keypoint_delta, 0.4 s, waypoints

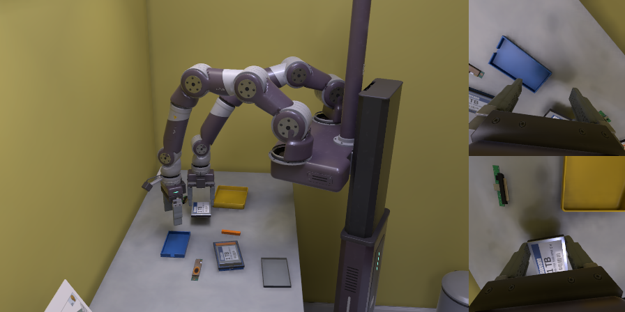R -116 859 1587, -1 100 0, 100 1 5, 69. L -204 835 1451, 1 100 0, -41 0 91, 94. Base. Camera 1736, 0 39 92, 100 -1 0

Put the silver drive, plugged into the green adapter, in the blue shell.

R542480641514501528487500473 L502516659541501508457500488 B500500500
